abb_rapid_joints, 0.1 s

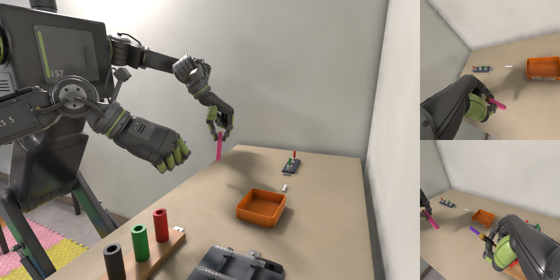R joints 37 38 -46 112 47 -59 57, 479 -54 903, -8 55 -83, 99 14 -1, 0, tips 19 35 107, 19 54 108, 6 45 63, -10 43 56, -22 42 51. L joints 65 46 -77 117 40 -96 106, 471 187 899, -1 -15 -99, -80 -60 9, 1, tips 16 -35 123, 17 -58 125, 7 -45 63, -10 -43 56, -22 -42 51. Torso joints 418. Base. Camera 786 -435 1087, -47 84 -27, 88 48 -4
T_ROB_R: MoveAbsJ [36.8,38.2,-46.2,112.1,47.3,-59.0,57.2], vmax, fine, tool0;
T_ROB_R: g_MoveTo 0.0;
T_ROB_R: Set_thumb [19.0,34.9,106.6];
T_ROB_R: Set_index [18.7,54.2,108.2];
T_ROB_R: Set_middle [6.4,44.6,62.8];
T_ROB_R: Set_ring [-10.5,43.0,56.0];
T_ROB_R: Set_little [-22.0,42.2,50.8];
T_ROB_L: MoveAbsJ [65.3,45.6,-77.0,117.4,40.3,-96.0,105.8], vmax, fine, tool0;
T_ROB_L: g_MoveTo 1.4;
T_ROB_L: Set_thumb [15.6,-34.8,123.2];
T_ROB_L: Set_index [17.1,-57.6,124.7];
T_ROB_L: Set_middle [6.6,-44.9,62.8];
T_ROB_L: Set_ring [-10.2,-43.0,56.3];
T_ROB_L: Set_little [-22.2,-41.6,50.9];
Set_torso [417.5];
Set_base [0.0,0.0,0.0];

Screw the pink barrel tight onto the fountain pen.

T_ROB_R: Set_thumb [20.9,51.6,97.6];
T_ROB_R: Set_index [22.4,38.6,96.4];
T_ROB_R: Set_ring [-10.7,43.2,55.9];
T_ROB_R: Set_little [-21.6,42.3,50.9];
T_ROB_L: MoveAbsJ [65.1,45.2,-70.6,117.5,48.6,-96.1,114.3], vmax, fine, tool0;
T_ROB_L: g_MoveTo 0.0;
T_ROB_L: Set_thumb [19.3,-56.0,115.1];
T_ROB_L: Set_index [19.9,-36.4,115.4];
T_ROB_L: Set_middle [6.6,-45.0,63.1];
T_ROB_L: Set_ring [-10.4,-43.2,56.2];
T_ROB_L: Set_little [-21.8,-41.6,50.8];
Set_base [0.0,0.1,0.0];
